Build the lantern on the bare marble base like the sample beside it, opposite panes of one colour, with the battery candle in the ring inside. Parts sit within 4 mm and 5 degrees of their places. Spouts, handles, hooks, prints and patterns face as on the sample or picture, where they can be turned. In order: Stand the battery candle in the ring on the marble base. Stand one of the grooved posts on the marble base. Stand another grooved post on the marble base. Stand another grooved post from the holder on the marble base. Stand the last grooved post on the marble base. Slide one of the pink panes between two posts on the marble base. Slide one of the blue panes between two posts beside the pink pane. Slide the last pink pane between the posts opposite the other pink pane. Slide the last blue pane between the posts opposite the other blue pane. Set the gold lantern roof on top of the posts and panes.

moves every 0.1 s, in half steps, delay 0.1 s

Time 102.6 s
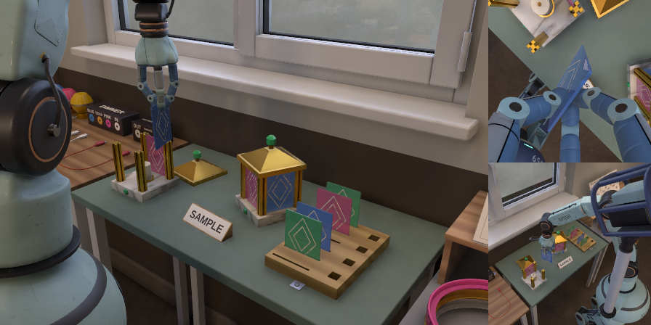C524 R450574503501600500594499466001t500491647i507505647m494504647e440464429

R425494575500538500500
R425500573500538500500
R429506569502534500500
R445516555502520502500
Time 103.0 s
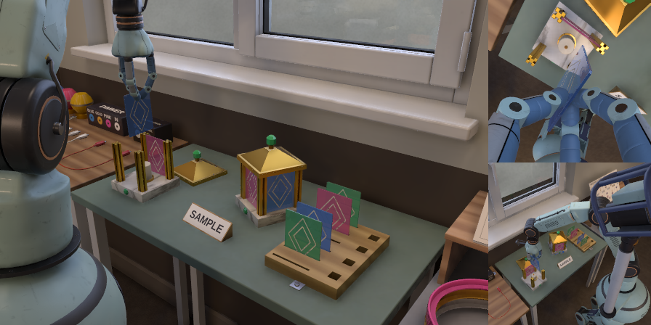C524 R434573519501600500581499441001t500491647i507505647m494504647e435470441

R459524541502508502500
R480524522
R492518508
R500508502
